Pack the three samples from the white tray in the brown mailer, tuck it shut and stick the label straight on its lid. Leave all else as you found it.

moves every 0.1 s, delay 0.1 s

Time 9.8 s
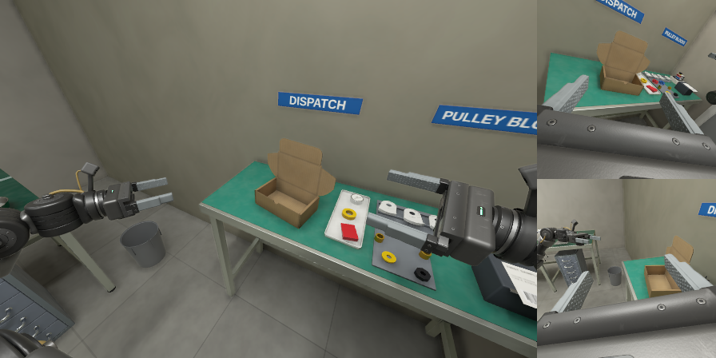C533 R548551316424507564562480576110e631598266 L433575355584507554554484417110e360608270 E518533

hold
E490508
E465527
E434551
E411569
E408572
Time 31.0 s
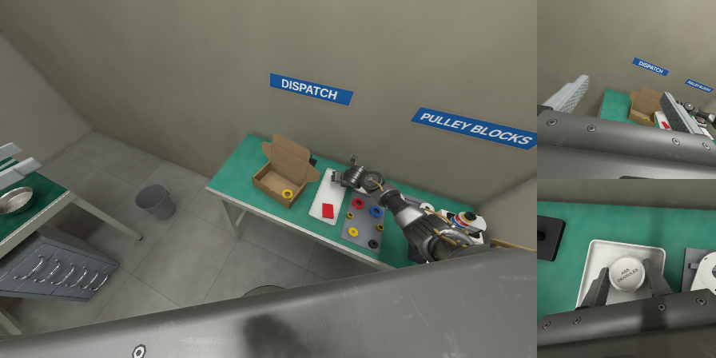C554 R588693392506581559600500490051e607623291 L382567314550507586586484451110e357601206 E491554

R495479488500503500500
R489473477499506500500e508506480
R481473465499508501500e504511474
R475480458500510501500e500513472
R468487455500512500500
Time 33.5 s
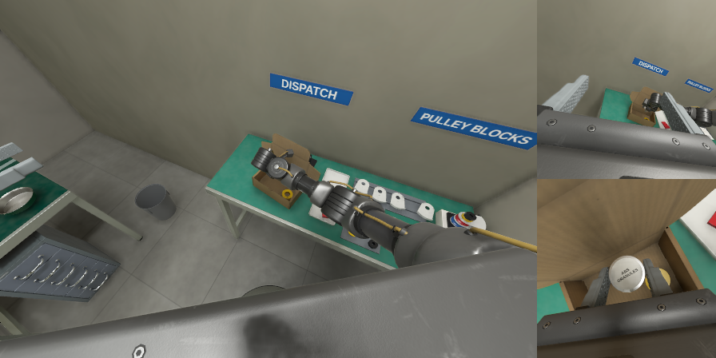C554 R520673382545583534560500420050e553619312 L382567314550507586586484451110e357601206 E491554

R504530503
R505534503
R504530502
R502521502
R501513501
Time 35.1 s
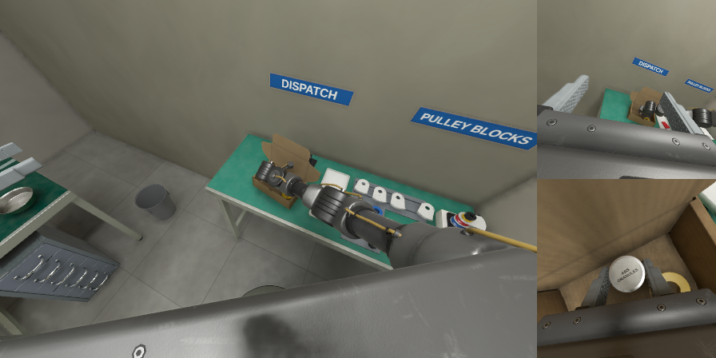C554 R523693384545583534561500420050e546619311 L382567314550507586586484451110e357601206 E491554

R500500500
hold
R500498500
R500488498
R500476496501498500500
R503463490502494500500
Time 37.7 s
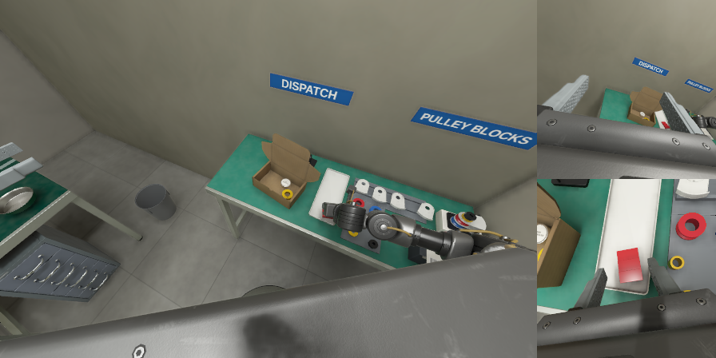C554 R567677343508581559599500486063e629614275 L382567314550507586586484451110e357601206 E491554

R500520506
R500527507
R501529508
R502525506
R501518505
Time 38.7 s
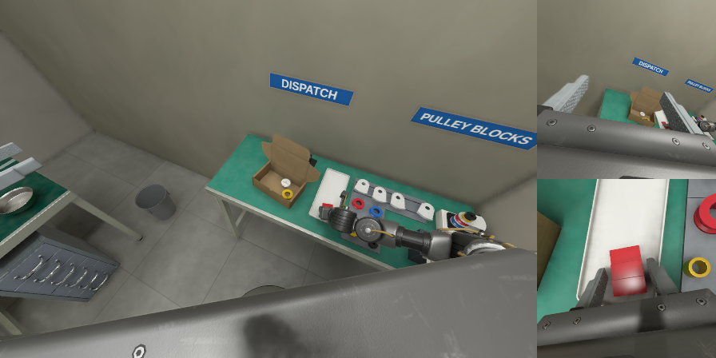C554 R567693347508581558599500486060e623617278 L382567314550507586586484451110e357601206 E491554

hold
R500500500500500500483
hold
hold
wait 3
R500495499
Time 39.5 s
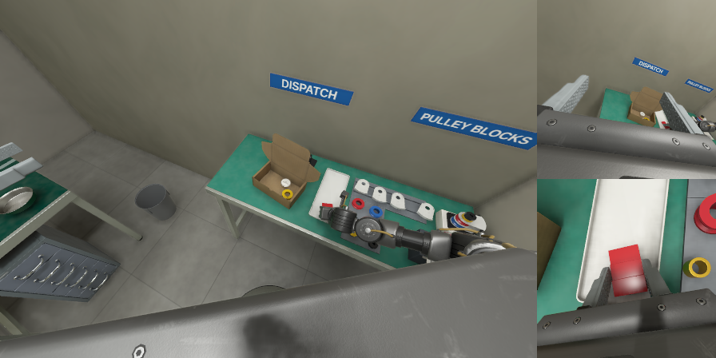C554 R567693347508581558599500486047e623617278 L382567314550507586586484451110e357601206 E491554

R499487499
R493477501499502501500
R484468504498504502500e490512493
R473465511498507502500e469530490
R464470519498509502500
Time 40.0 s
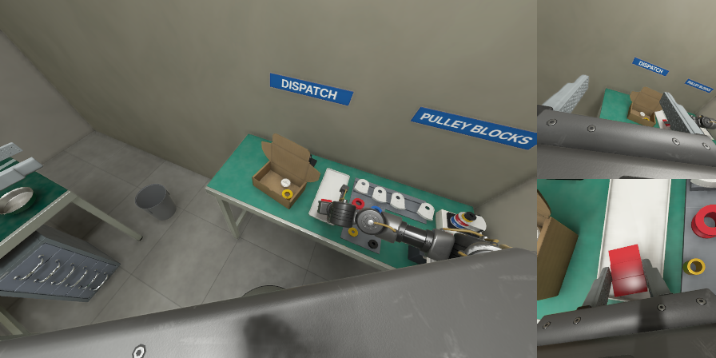C554 R564684348508582557599501484047e623618277 L382567314550507586586484451110e356601206 E491554

R457476524498510502500
R454480525499510501500
R453482527500510501500
R452485528501509501500
R452489528501509502500
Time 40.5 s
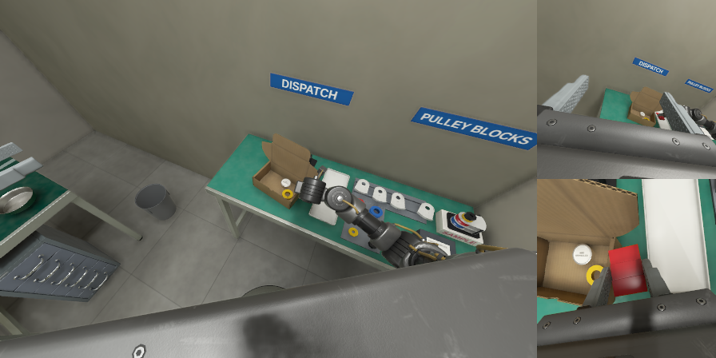C554 R540671360516584552594504465047e594633283 L382567314550507586586484451110e357601206 E491554

R451491528502509502500
R451493527500510502500
R451494526498510501500
R451497524495510501500
R454502522494510500500
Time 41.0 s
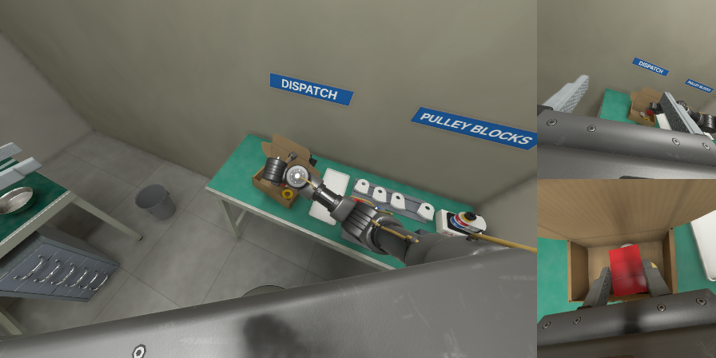C554 R517668374523584549587506451047e568628303 L382567314550507586586484451110e357601206 E491554

R463507518494509500500
R477513511495507500500
R490514505497504501500
hold
hold
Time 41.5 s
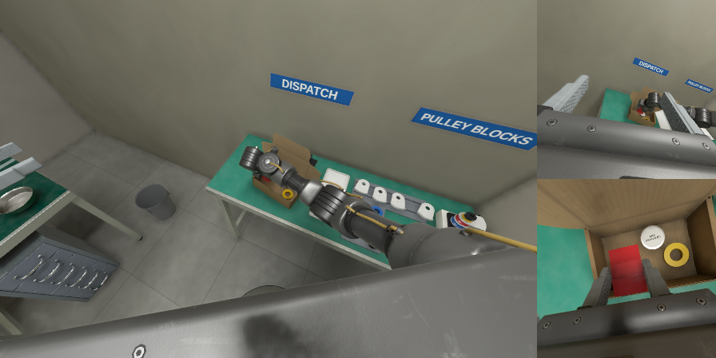C554 R501672382529588537579500439047e545618311 L382568314550507586586484451110e357601206 E491554

hold
hold
R499510501
R500521501
R501530501
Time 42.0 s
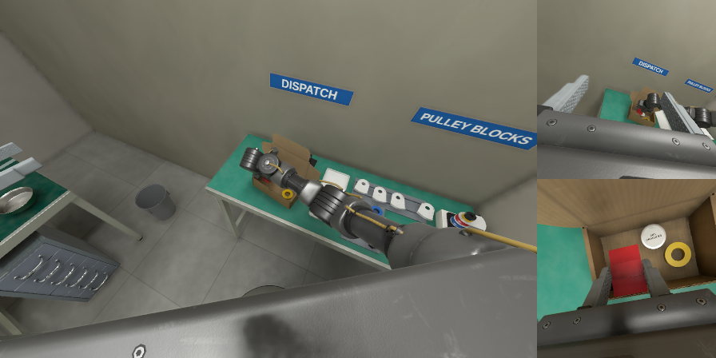C554 R501675382529588537579500439047e544618311 L382567314550507586586484451110e357601206 E491554

R501534502500500500500
R501529501
R501521501
R500514500
R500510500
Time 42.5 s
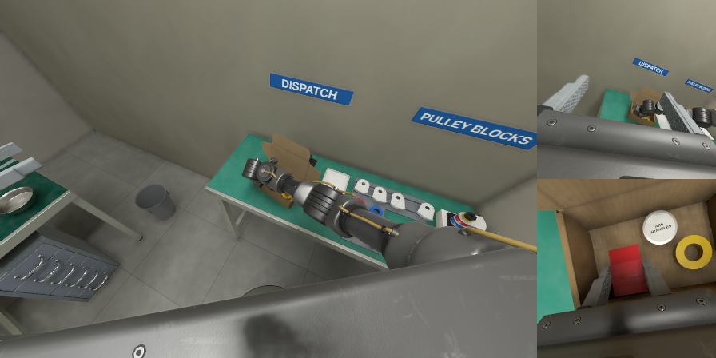C554 R501690382529588537579500439047e540616311 L382567314550507586586484451110e357601206 E491554

R501507500
R501505500
R500503500
hold
hold
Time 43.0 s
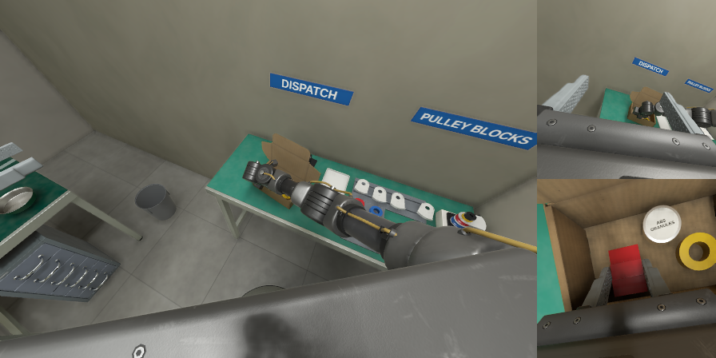C554 R502692382529588538579500439047e537616311 L382567314550507586586484451110e357601206 E491554

hold
R500501500499500500513
hold
hold
hold
R500494499
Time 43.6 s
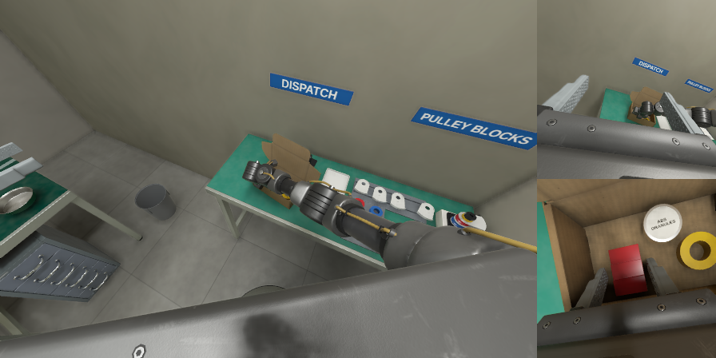C554 R501693382529588537579500439060e537615312 L382567314550507586586484451110e357601206 E491554

R500484498501499500500
R501472496504497500500
R504461492507495500500
R510457486511492500500
R516461479516488499500
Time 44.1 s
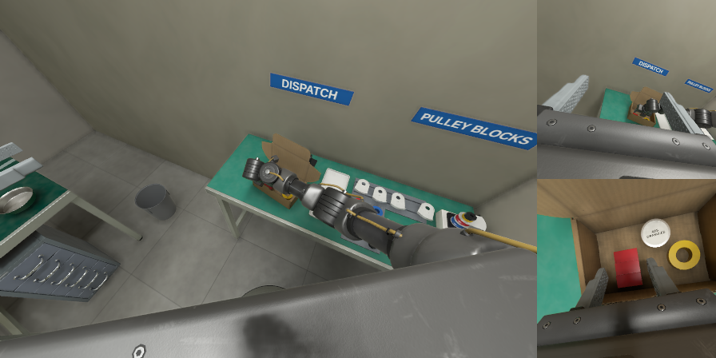C554 R502679380527585545582504443060e547620310 L382567314550507586586484451110e357601206 E491554

R515467470516486497500
R509471463513486494500
R502474459510485491500
R498478456508484490500e520486512
R497482459506485491500e512487511
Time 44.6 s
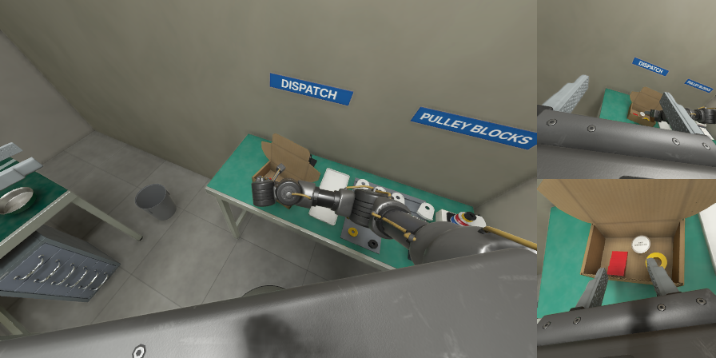C554 R506663362518570569594507468060e571620312 L382567314550507586586484451110e356601206 E491554

R498487468504489493500e505492507
R499492480502493495500
hold
hold
hold
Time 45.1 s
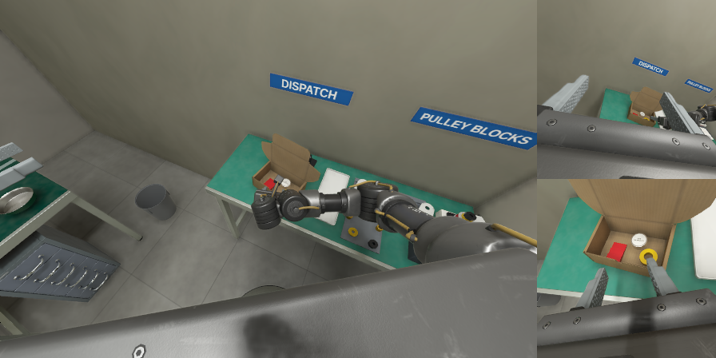C554 R506658351514564575598500482060e575616315 L382567314550507586586484451110e357601206 E491554

hold
B500500499
B501500493
B503500482
R501500500 B504500468
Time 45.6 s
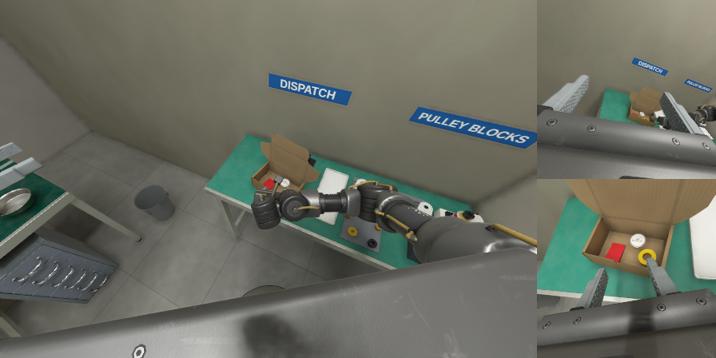C554 R506658351514564575598500482060e574617316 L382567314550507586586484451110e357601205 E491554

L502500503 B506500455
R502501501 B508500445
B509499436
R502500501 L501500502 B509499430
L501500501 B510499427
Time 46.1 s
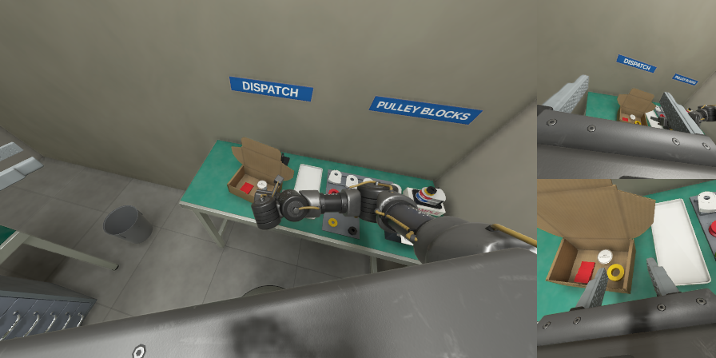C554 R506658351514565575598500482060e573616316 L383567314550507586586484451110e357601201 E491554

B511499425
B510499425
B509499429
B509499435
B508499443
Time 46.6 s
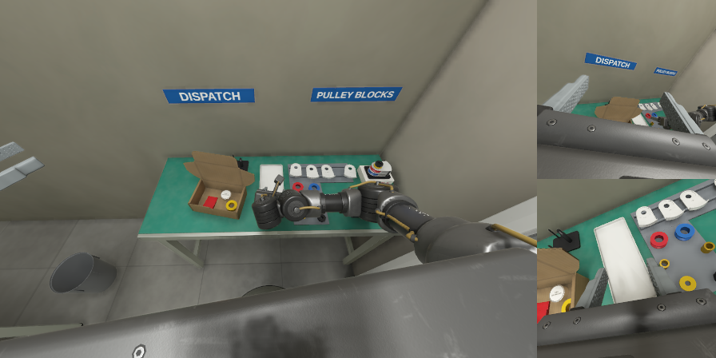C554 R506658351514565575598500482060e573616315 L383568315550507586586484451110e357601201 E491554

B506499453
R499500499 B505500464
L499500498 B503500476
hold
R498499499 L499500497
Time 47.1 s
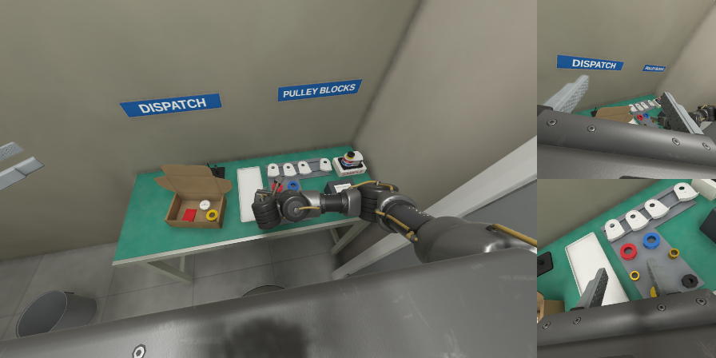C554 R506659350514565575598500482060e575616314 L383568315550507586586484451110e356601205 E491554

hold
hold
hold
hold
R496500505500494499464 L499509509498504503460
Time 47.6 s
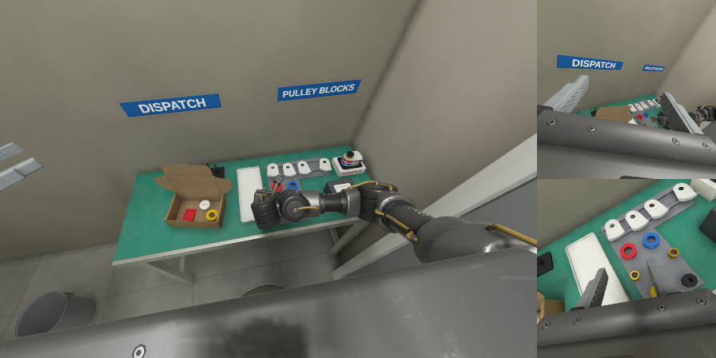C554 R506658351514565575598500482060e575616315 L383568314550507586586484451110e357601206 E491554

R490499510500488498500 L496519519496509507460
R484499516500481496500 L493529530494513510460
R481499519500477495500 L492536536493516512460
R483499517500478496500 L492534532494514511460e478458533
R487498512500482497500 L494527525495511509460e486470533
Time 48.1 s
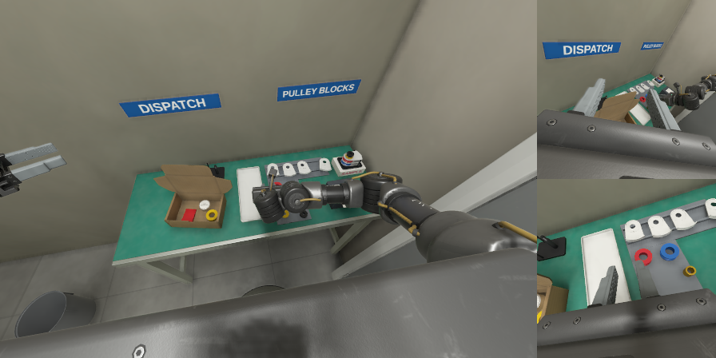C554 R499658357496564577599494510024e577611319 L380581327565522573576491436057e348587215 E491554

R489497508500485497500 L496522520496510508500e491477533
R489497506499486497500 L496521519497509508500e494481534
R489497507499485497500 L495524520497509508500e497485537
R489497507499485497500 L496526521496509508500
R489497507499486497500 L497525521496509508500
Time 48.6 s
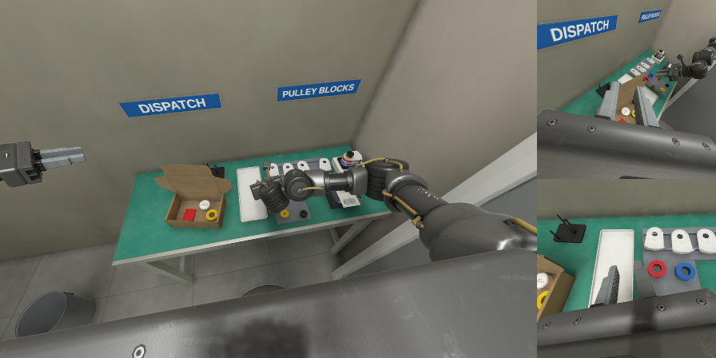C554 R493656362479565573592488537024e578603325 L377593338572536559564497423024e343575233 E491554

R487496506498484496500 L499528523496510509500
R484494506497480495500 L501535527496512512500
R482493506495477494500 L504541530495514515500
R481493506494475494500 L507545530493514519500e526475572
R482493504493475493500 L509546528492514523500e530469565
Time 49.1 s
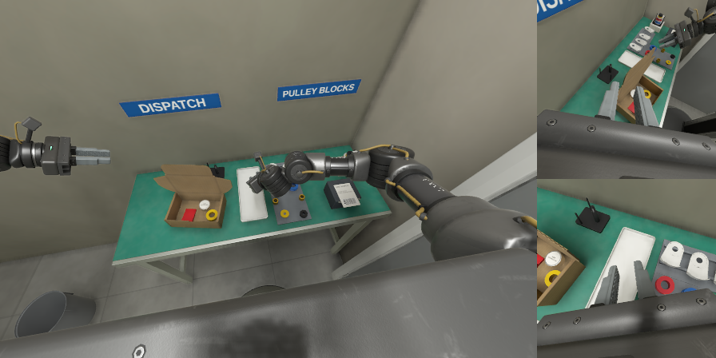C554 R485654365462571559573484567024e578596330 L378611351574555540546502411024e349571263 E491554

R482490500492475492500 L509543521492513526500e529473553
R482488496490475492500 L508539515493513527500e528477543
R482488492489475491500 L506536509494515526500e529480538
R482488490489476490500 L503533507494516526500e531481537
R481491488489477489500 L501533506494516525500e534487533
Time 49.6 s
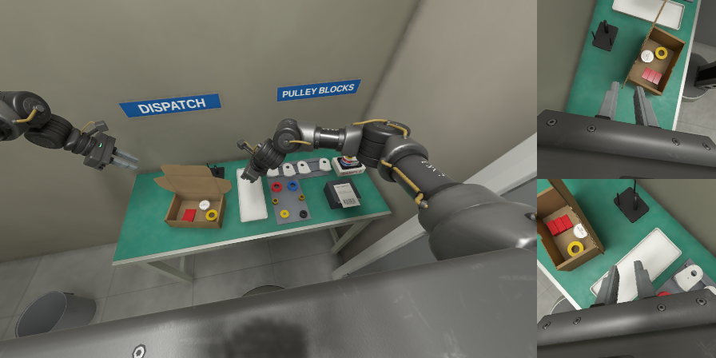C554 R475649364454585526533489594024e569582337 L382632361549586514520505402024e364558291 E491554

R481496488490478490500 L501534505494516523500e536492532
R484505490492483492500 L501533502496513517500e528499522
R488512493495490495500 L502527500497508511500
R493509496498495498500 L502517498498504506500
hold
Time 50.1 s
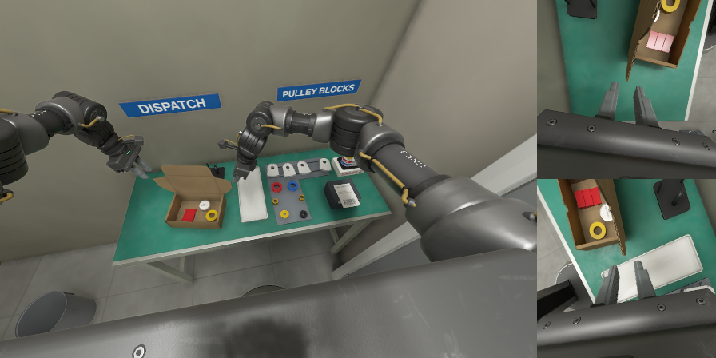C554 R467651359462593501504500600024e550573338 L383648362522598499497500400024e380556304 E491554

R500499500500500500500 L500500499
hold
R500500500
R498506500 L501506500
R495513500 L503514500
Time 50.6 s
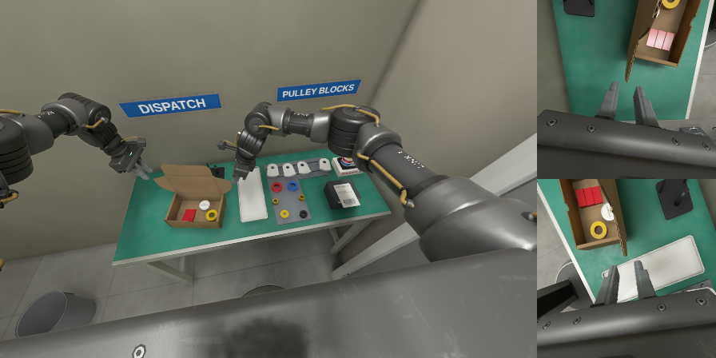C554 R466651359462593501503500600024e548574338 L382648362521598499497500400024e381556305 E491554

R491522500 L505523499
R488528500 L506529500
R489526500 L505528500
R492520500 L505522500
R496512500 L503512500
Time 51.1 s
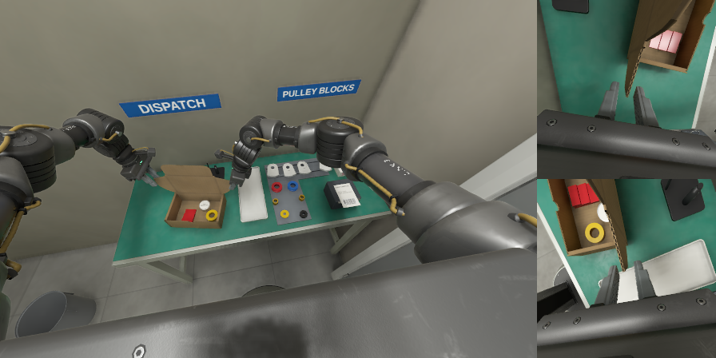C554 R462662359462593501503501600024e542579335 L385660362521598499497499400024e385564307 E491554

L501504499
hold
R500499500
hold
R499500500500500500496 L500500500500500500496
R500500500
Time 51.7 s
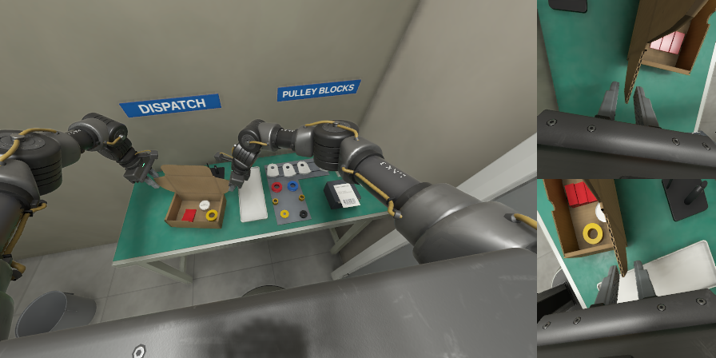C554 R461665359462593501503500600024e540581334 L385663362521598499497500400024e386567307 E491554

hold
R501499500500500500496 L500499500501500500496
hold
R500500500500500500496 L500500500500500500496
hold
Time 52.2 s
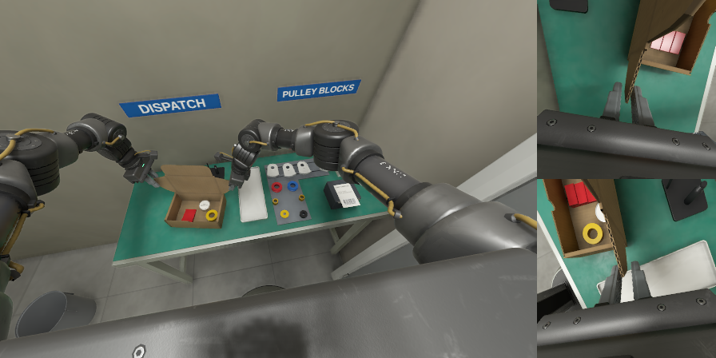C554 R461665359462593501503500600016e540581334 L385663362521598500497500400016e385566306 E491554

R500500499500500500497 L501500500500500500497
hold
R500500500500500500497 L500499500500500500497
R500500500
R500500500500500500497 L500500500500500500497
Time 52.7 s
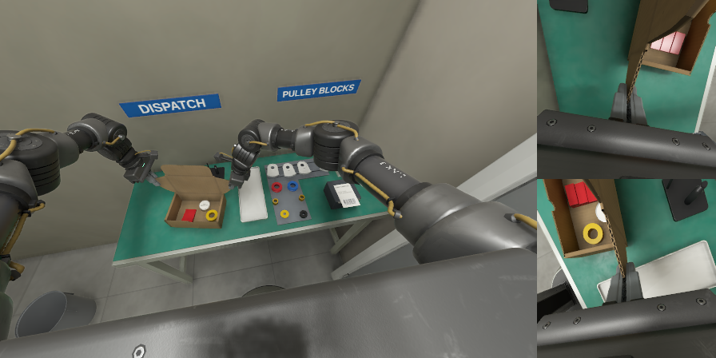C554 R461665359462593501503500600003e540581334 L385663362521598499497500400003e385567307 E491554

hold
hold
R500500499500501500506 L500500499500499500506
R500500497501505500500 L500500497501495500500
R500500495501509500500 L500500494501490500500
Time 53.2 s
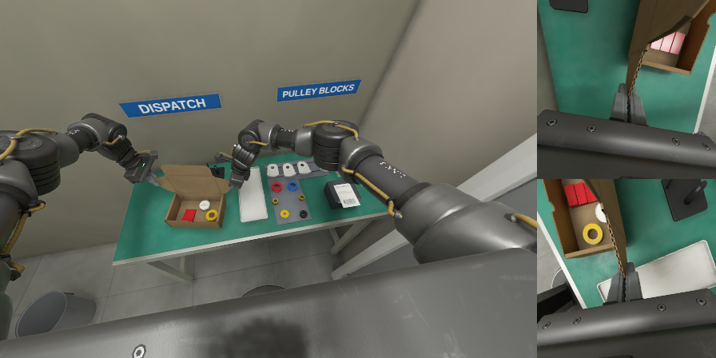C554 R461665359462593501504500600002e540581334 L385663362521598499497500400002e385567307 E491554

R500500494502513500500 L501500491502485500500
R499500495502514500500 L501500489502482499500
R499500495502514501500 L502500488502480499500
R499500497502514501500 L503500489502480498500
R499501498502513501500 L504501489502481498500
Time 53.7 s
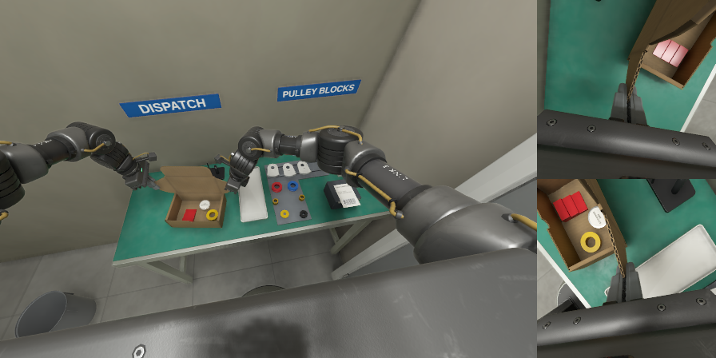C554 R461665356464592514527496596002e543584334 L386663357519598509527504404002e372566297 E491554

R499501499502513501500 L505501489502481498500
R499501500502512501500 L506501489502481498500
R498501501502511501500 L506501490502481498500
R498501502502511501500 L507501491502481498500
R498501502502511502500 L508501491502481498500
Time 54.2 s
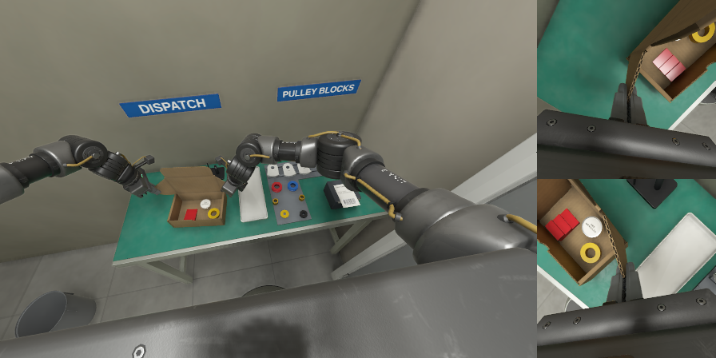C554 R460665356466591524547494588002e543588332 L388663352515597519559507419002e363569286 E491554

R498501502502511502500 L509501491503481498500
R498501502502510502500 L509501492503481498500
R497501501501510502500 L510501493502481498500
R497501502501510502500 L510501493502481498500
R497502502502510502500 L510502493503481498500
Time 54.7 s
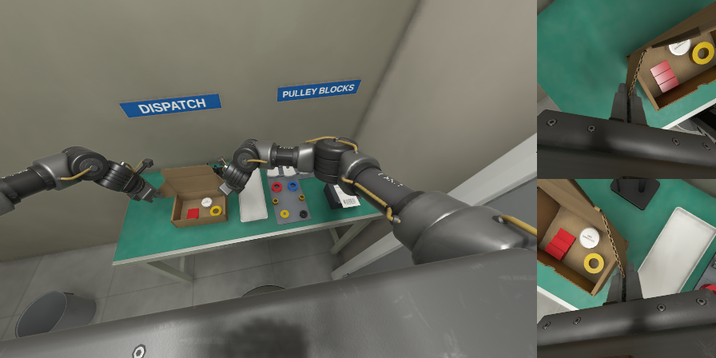C554 R459666358469589533563493577002e542590331 L392664348509596527583508445002e359572280 E491554

R497502502502509502500 L511502494503481498500
R497501502501510502500 L512502494503481498500
R497501503501510502500 L512501495503482498500
R496501502501511503500 L512502496503482498500
R496502501501511503500 L512502497503482498500
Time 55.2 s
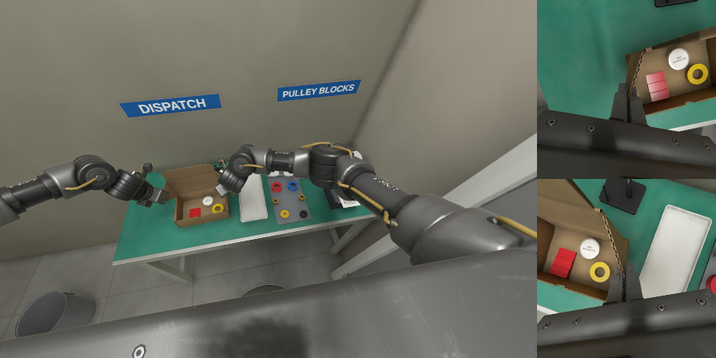C554 R457666359472587541575493566002e539593329 L397664345502594533596507474002e359576278 E491554

R496501501501512503500 L512502497503481498500
R496501500501512503500 L512502498503481498500
R495502500501512503500 L512502498503482498500
R495502499502513504500 L512503499504482498500
R495503498504514505500 L512503499507483498500
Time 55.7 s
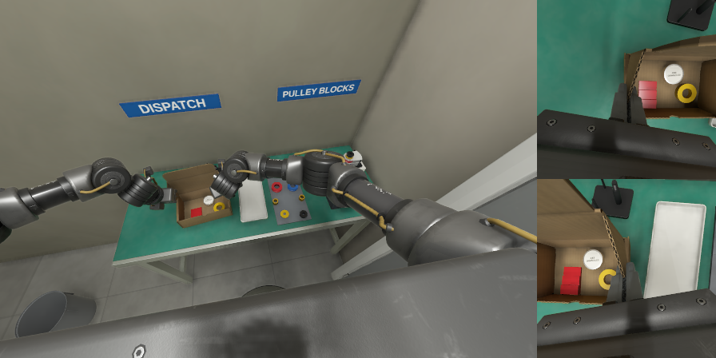C554 R455668359478584549589497546002e535597325 L403665343492592537599503512002e362580281 E491554

R495504497506513506500 L511505498509484499500
R496507496509511506500 L509508497512488501500e504514498
R497508495512508506500 L507509496514492502500
R499509494513503505500 L504510495514497503500
R501509495514499504500 L502510495514501505500
